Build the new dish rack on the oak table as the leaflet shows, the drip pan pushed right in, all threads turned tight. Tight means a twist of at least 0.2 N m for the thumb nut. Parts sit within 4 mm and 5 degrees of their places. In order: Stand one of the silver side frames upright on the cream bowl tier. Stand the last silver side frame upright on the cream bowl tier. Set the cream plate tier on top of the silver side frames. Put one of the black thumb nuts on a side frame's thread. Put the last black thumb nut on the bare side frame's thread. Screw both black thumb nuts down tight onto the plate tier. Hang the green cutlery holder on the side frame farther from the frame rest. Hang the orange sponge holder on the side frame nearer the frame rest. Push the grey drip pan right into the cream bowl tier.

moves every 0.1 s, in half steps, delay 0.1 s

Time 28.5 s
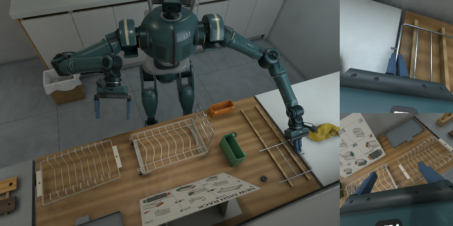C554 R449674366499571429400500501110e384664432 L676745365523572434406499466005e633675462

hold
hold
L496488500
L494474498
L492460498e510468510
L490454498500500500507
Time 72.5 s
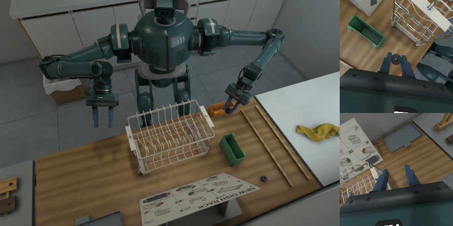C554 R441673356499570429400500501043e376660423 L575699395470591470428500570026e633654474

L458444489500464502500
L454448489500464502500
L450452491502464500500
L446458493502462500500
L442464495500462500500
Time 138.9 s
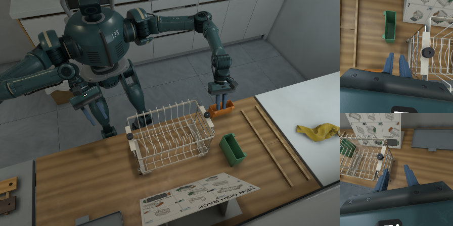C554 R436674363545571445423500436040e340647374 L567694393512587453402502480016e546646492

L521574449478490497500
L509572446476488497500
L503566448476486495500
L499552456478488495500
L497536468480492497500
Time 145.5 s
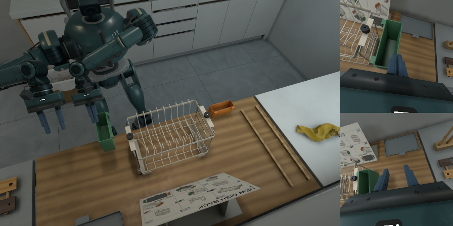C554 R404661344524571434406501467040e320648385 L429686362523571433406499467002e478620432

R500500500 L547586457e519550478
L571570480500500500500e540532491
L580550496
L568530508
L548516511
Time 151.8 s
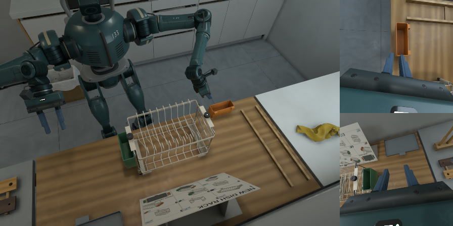C554 R404661344524571434406501467040e320647385 L565718431550586510520500402015e546646495

L538556501498474504500
L524544501498482502500
L512524502
L504508500500498500500
hold
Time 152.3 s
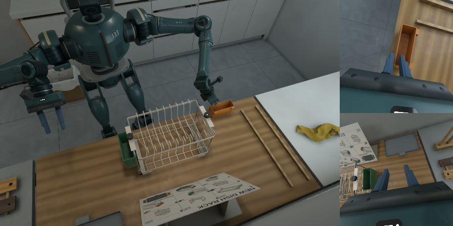C554 R404661344524571434406501467040e320647385 L571727432547587517534500406015e546650491

hold
L506510502
L512522504
L518530506e502522502
L518532504e502524502
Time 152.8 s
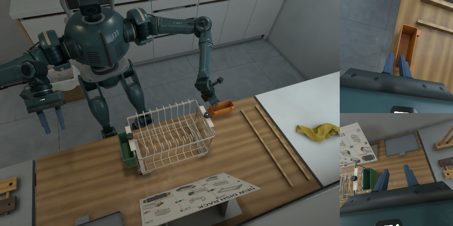C554 R404661344524571434406501467040e320647385 L572730432547587517534500406015e546651491

L516530506e500512498
L512522504e500508496
L506512500e500506502
hold
hold
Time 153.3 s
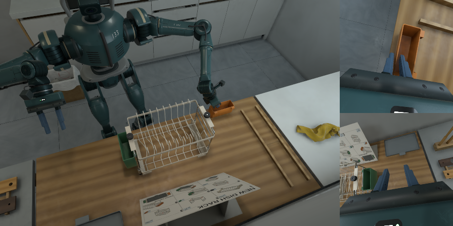C554 R404661344524571434406501467040e320647386 L576736433547587517534500406015e546655491

L500498500500500500484
hold
hold
hold
hold
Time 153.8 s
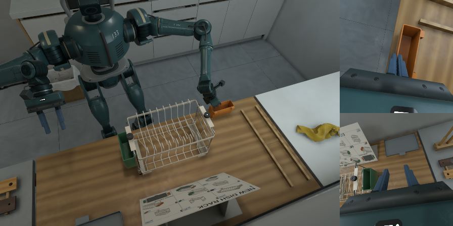C554 R404661344524571434406501467040e320647385 L576736433547587517534500406002e546655491

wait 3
L500484500500502500500
L500468498500504500500
L500458492500512500500
L498458486500520500500
L500464482500528500500
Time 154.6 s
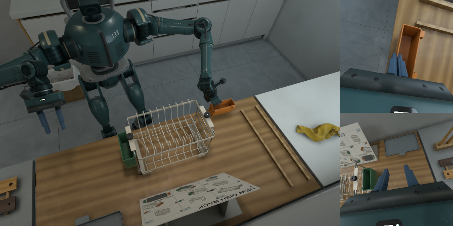C554 R404661344524571434406501467040e320647385 L576729432547587514528500404002e547652494

L499470476500534500500
L499474470500538500500
L499476468500538500500
L497480468500536500500e500490510
L497480468498536500500e500490508
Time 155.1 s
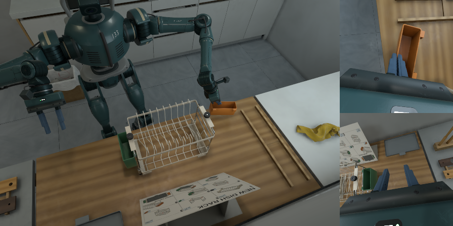C554 R404661344524571434406501467040e320647385 L576722425549587498496500400002e547650497

L495482470498538500500e500492510
L495482470500538500500e500496510
L495482470500536500500e500496506
L495482468500536500500e500496506
L493482468500536498500e500496502
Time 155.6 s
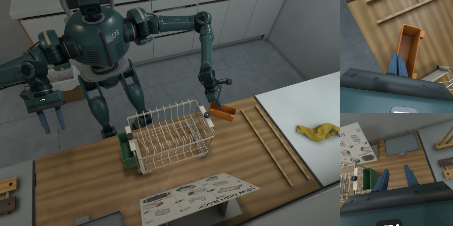C554 R404661344524571434406501467040e320647386 L574717417546587482465499406002e547649499

L491482468500536500500e498492502
L489480468498536500500
L489478466498536500500
L489476466500538500500
L489476464500538500500
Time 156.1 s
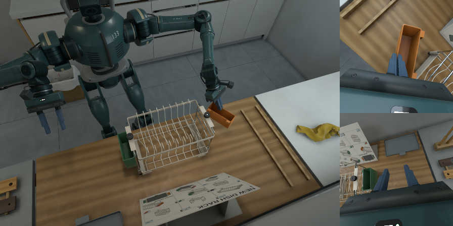C554 R404661344524571434406501467040e320647385 L572712408537587467435499424002e546647499

L487474462500536500500
L485474462500536500500
L481476464500536500500
L479478465498536500500
L477484471498530500500
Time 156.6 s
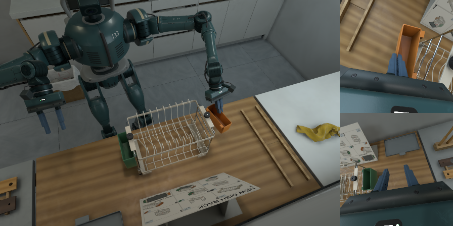C554 R404661344524571434406501467040e320647385 L568705397522587456411499454002e546646495

L473492477500522498500
L470498483500512498500
L472502489500506500500
L484502496
hold
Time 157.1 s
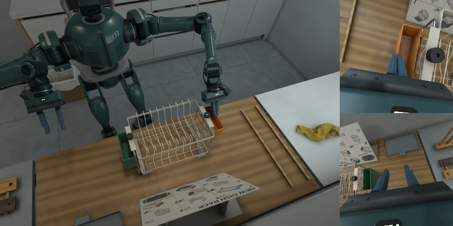C554 R404661344524571434406501467040e320647385 L561704392516586452406500467002e546646492

hold
L500500500
hold
L496502498
L494502498
L492502498
L492504498
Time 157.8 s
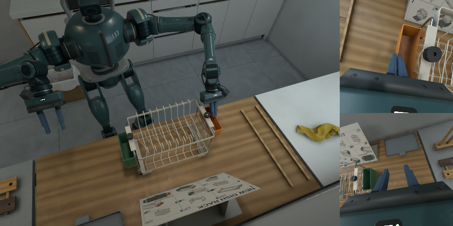C554 R404661344524571434406501467040e320647385 L560704392516586452406499467002e546646492

L494506498
L498508500e500496498
L498510500e500496496
L498510500
L498510500
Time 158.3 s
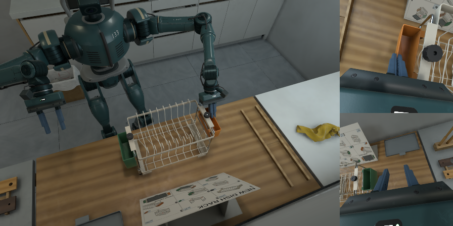C554 R404661344524571433406501467040e320647385 L559706392516586452406500467002e546646491

L498508498
L498508498
L498508500
hold
hold
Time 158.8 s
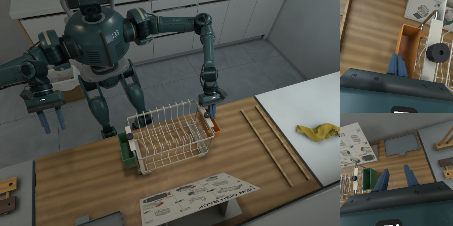C554 R404661344524571434406501467040e320647386 L559709392516586452406500467002e546647491

hold
L498500498500500500514
hold
hold
hold
hold
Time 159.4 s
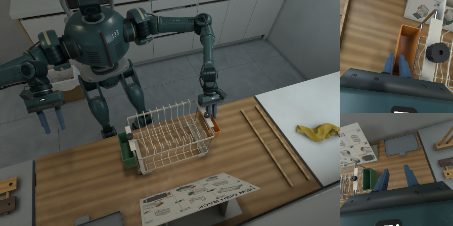C554 R404661344524571434406501467040e320647386 L558709391516586452406499467016e546647491

hold
hold
hold
L502500502
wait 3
R502522484500502500538 L498486506
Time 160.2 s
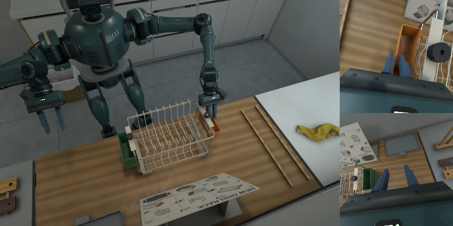C554 R404661344524571434406501467040e320647385 L559709392516586452406499467016e546647491

R505548466 L496472516
R505570452 L493460522
R505578446 L491454526
R507584442 L491448532498496498500
R509586442 L493448540494490498500
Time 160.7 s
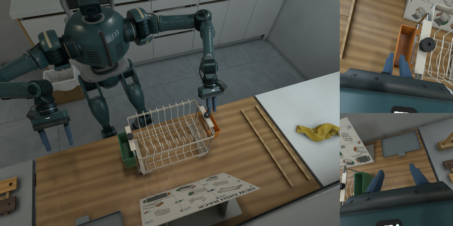C554 R406679332523571434405501468076e320653384 L557698398517586452406500466016e546644499

R509588442 L489446546490486496500
R507586442 L481446548486482494500
R508586440e520518485 L465444545484478494500
R508586440e526518483 L453446543484476492500
R507586442e531522481 L445448539486476492500
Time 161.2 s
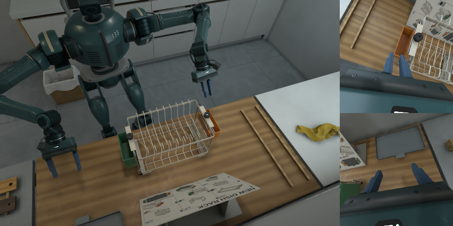C554 R408701317523571434405501468078e324658381 L551684409529579446412500452016e545645511

R507588442 L441450535486476492500
R508586440 L447458531488480494500e496484506
R508586440500502500500 L457468525492486494500
R509582442 L478484513
R509574446 L494496504500498500500
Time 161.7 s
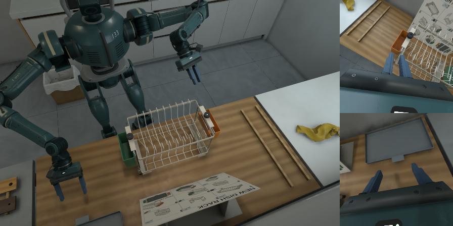C554 R410724301523571433405501468078e334665376 L537673418544570445422500437016e544642516

R509558456 L500502500
R509542466
R507522480
hold
hold
